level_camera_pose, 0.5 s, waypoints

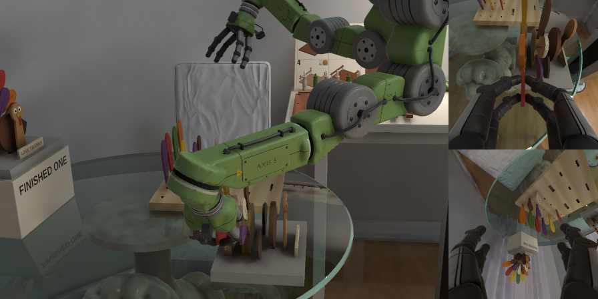R -6 327 1819, -46 83 -32, 56 0 -83, 125, tips 18 -70 147, 18 70 147, -18 70 147, -18 -70 147. L -28 522 1038, 11 72 68, 99 0 -16, 1, tips 18 8 147, 18 -9 146, -18 -9 146, -18 8 146. Base. Camera 651, -1 32 95, 100 3 0
R498582705454583468556500417125t500500500i500500500m500500500r500500500 L493630509511572568599500484001t500500500i500500500m500500500r500500500 B500500500

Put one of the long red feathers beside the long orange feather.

R495588700449584481530497405088t500516500i500477500m500477500r500523500 L493630509511572568599501484013t500508500i500493500m500493500r500507500
